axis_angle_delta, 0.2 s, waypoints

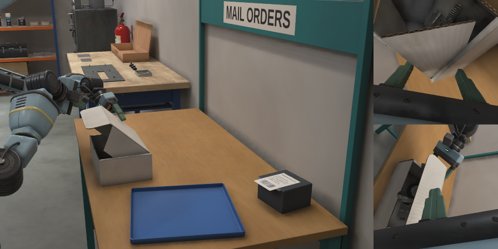R 489 -27 1049, 48 70 -52, 29 43 85, 0. L 616 117 924, 42 -64 -64, -36 53 -77, 81. Base. Camera 531 -1481 1421, 21 93 -30, 98 -22 -1

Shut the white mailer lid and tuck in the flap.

right position: 0.0 1.6 -2.4; rotation: -0.46 -0.32 -0.83 0.1; gripper: 0.0
left position: 0.0 0.0 -0.2; rotation: 0.73 0.66 -0.17 0.6; gripper: 8.0
